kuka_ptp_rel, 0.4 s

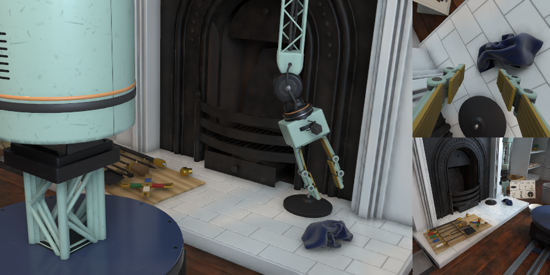R joints 12 91 89 50 -25 -111, 771 -272 205, 19 -38 -91, -70 59 -39, 68. Torso joints 9. Base. Camera -618 -772 794, 79 54 -30, 57 -82 3

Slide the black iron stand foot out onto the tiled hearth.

PTP_REL {A1 0.97, A2 -0.65, A3 -2.73, A4 8.51, A5 7.74, A6 10.96}
GRIP(64.5)
